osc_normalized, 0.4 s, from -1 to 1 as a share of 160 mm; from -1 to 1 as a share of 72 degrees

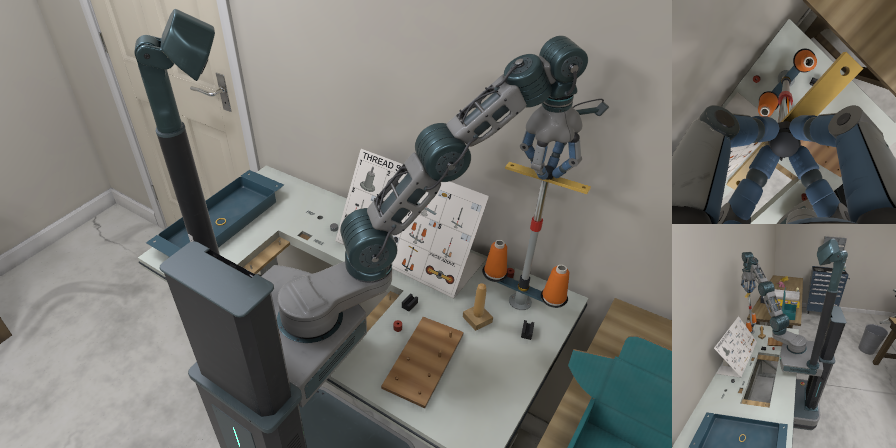R 523 -346 446, 6 -4 -100, -100 7 -6, 21, tips 0 -20 156, 21 0 157, 0 20 156, -20 0 156. Base. Camera -571 -647 1206, 58 50 -65, 60 -79 -7

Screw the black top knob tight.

[0.000, 0.001, -0.008, 0.011, -0.003, -0.133, 0.92, 0.000, 0.000, 0.000, 0.000, 0.000, 0.000, 0.000, 0.000, 0.000, 0.000, 0.000, 0.000, 0.000, 0.000, 0.000]
